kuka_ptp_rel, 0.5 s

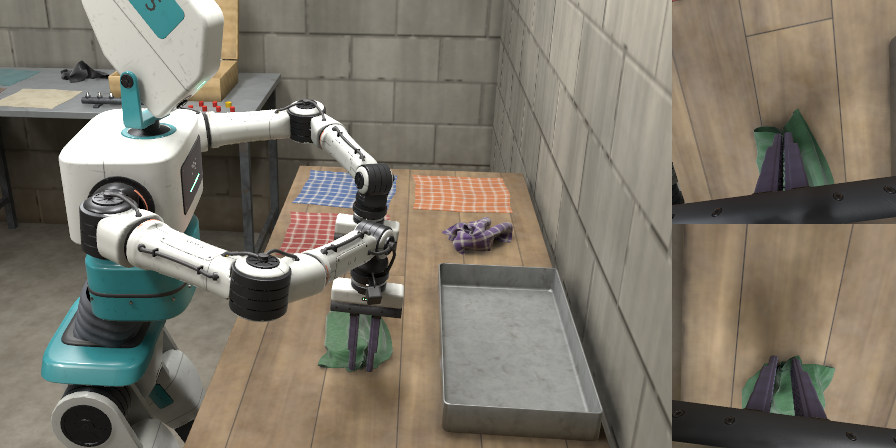R joints 85 36 -94 93 89 -85 -27, 469 -160 15, -7 1 -100, -99 9 7, 22. L joints 93 17 -99 83 99 -86 -31, 468 55 47, -11 1 -99, 99 -9 -11, 4. Torso joints 329. Base. Camera 432 -1441 876, -1 91 -41, 100 1 0

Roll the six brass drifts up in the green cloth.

R: PTP_REL {A1 -0.13, A2 -0.10, A3 0.19, A4 -0.50, A5 0.64, A6 -0.29, A7 -0.48}
R: GRIP(6.1)
L: GRIP(6.1)
